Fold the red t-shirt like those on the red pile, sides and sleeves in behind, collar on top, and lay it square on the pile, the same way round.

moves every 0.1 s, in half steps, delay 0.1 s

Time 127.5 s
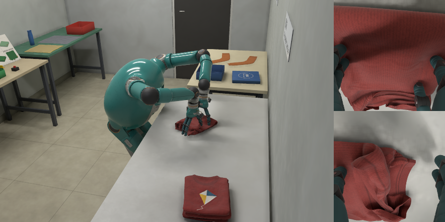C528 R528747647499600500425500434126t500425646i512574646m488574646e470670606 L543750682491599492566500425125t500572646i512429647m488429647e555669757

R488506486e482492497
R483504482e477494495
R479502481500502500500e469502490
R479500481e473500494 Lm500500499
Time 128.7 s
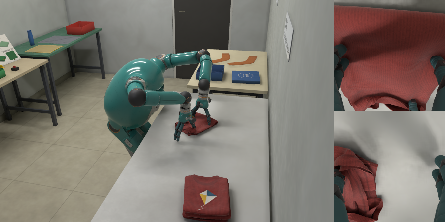C528 R516748636500600501425500434126t500425645i512574646m488574646e453670602 L543750682491599492566500425126t500572646i512429646m488429647e555669757

R480502483
R482502484
R482500484t500501500
R482500484
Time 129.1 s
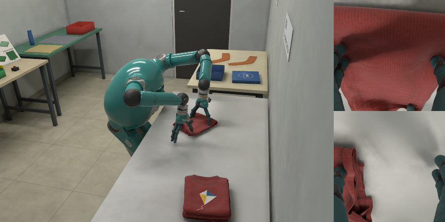C528 R511748632500600501425500434126t500425645i512574646m488574646e447670602 L543750682491599492566500425126t500572646i512429646m488429647e555669757

R483500486
R485500487498500499500
R487500489 Li500501501
R488500490
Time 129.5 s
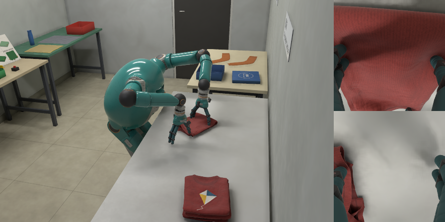C528 R508748629500600500425500434126t500425645i512574646m488574646e442670602 L543750682491599492566500425126t500572646i512429646m488429647e555669757

R494500494t500499500
hold
hold
hold
R498486499501500504500
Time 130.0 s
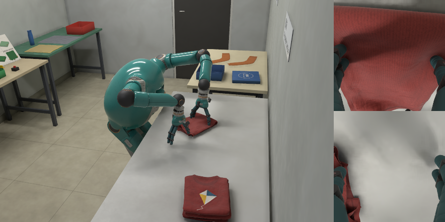C528 R506748628500600500425500434126t500424645i512574646m488574646e440670602 L543750682491599492566500425126t500572646i512429647m488429647e555669757

R496472501500500508500
R495464503496498511500 Lm500501500
R494464505496498511500 Lt500499500i500501500
R495464511499500510500
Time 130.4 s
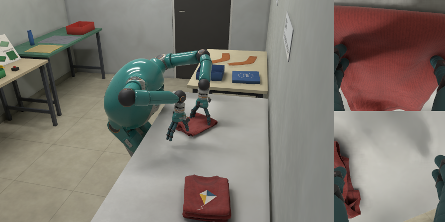C528 R505742629494600499425494434126t500424645i512574646m488574646e441669602 L543750682491599492566500425125t500572646i512429647m488429647e555669757

R497464522499500510500
R502466534498500512500
R507468546498500512500
R509472553498500512500e556480509
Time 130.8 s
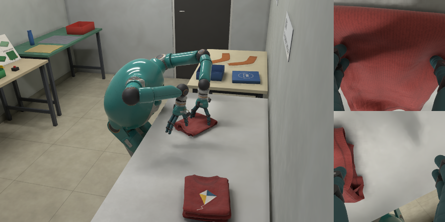C528 R505735635486599498426488434126t500424645i512574646m488574646e446668603 L543750682491599492566500425125t500571645i512429647m488430647e555669757

R507476557497498510500e557480512
R506484554497498510500 Lt500501500
R505496550498500512500
R507504546500500513500
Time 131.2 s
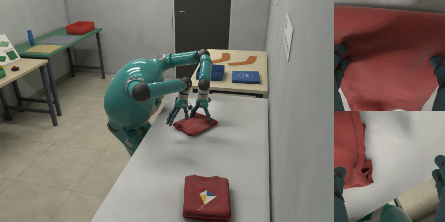C528 R506730647478598496428481434126t500424645i512574646m488574646e458664605 L543750682491599492566500425125t500572645i512429647m488430647e555669757

R505510545499500510500
R501516542499500510500
R503520539499500510500
R504524535499500510500 Lt500499500m500499500
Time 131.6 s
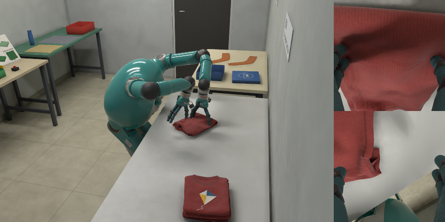C528 R507733656470595495430474434126t500424645i512574646m488574646e471664608 L543750682491599492566500425126t500572645i512429647m488430647e555669757

R503524530499500510500
R501524517
R498524506
R496522501 Lm500501500
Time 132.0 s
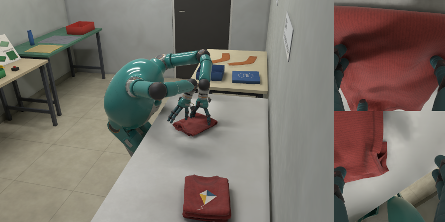C528 R508738661465593494431470434126t500424645i512574646m488574646e480666611 L543750682491599492566500425125t500572645i512429647m488429647e555669757

R496520499e499502497
R495518496e495500496
R491514495
R485512489502500501500
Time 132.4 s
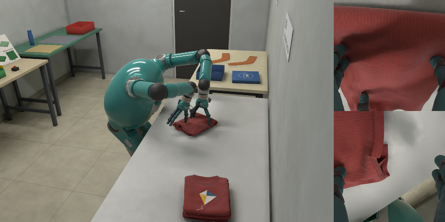C528 R506742661465593494431470434126t500424645i512574646m488574646e480667611 L543750682491599492566500425125t500572645i512429647m488429646e555669757

R481510481
R479506479 Lt500500501
R479502479
R477500478
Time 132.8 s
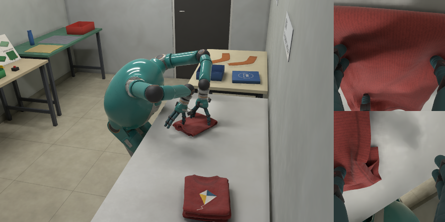C528 R502744657465594495431470434126t500424645i512574646m488574646e475668608 L543750682491599492566500425125t500572646i512429647m488429646e555669757

R476500478
R476500478
R474500477 Lt500501499
R474500475
